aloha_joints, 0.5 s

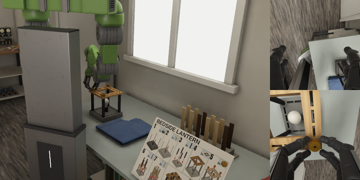R joints -36 12 35 62 126 140 17, 470 89 206, 0 0 -100, -82 57 0, 20, tips 18 -18 147, 18 18 147, -18 18 147, -18 -18 147. L joints 30 -4 83 39 107 163 -145, 470 423 340, 0 -1 -100, 75 -66 0, 126, tips 18 74 147, 18 -74 147, -18 -74 147, -18 74 147. Torso joints 842. Base. Camera -1096 -680 826, 90 27 -34, 29 -95 4
[0.527, -0.064, 1.443, 0.676, 1.862, 2.850, -2.528, 1.00, 0.018, 0.074, 0.147, 0.018, -0.074, 0.147, -0.018, -0.074, 0.147, -0.018, 0.074, 0.147, -0.633, 0.205, 0.608, 1.087, 2.204, 2.439, 0.300, 0.16, 0.018, -0.018, 0.147, 0.018, 0.018, 0.147, -0.018, 0.018, 0.147, -0.018, -0.018, 0.147, 0.842, 0.000, 0.000, 0.000]

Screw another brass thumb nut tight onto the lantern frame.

[0.526, -0.064, 1.443, 0.676, 1.862, 2.850, -2.528, 1.00, 0.018, 0.074, 0.147, 0.018, -0.074, 0.147, -0.018, -0.074, 0.147, -0.018, 0.074, 0.147, -0.634, 0.141, 0.767, 0.951, 2.260, 2.358, -0.742, 0.16, 0.018, -0.018, 0.146, 0.018, 0.018, 0.147, -0.018, 0.018, 0.147, -0.018, -0.019, 0.146, 0.842, 0.000, 0.000, 0.000]
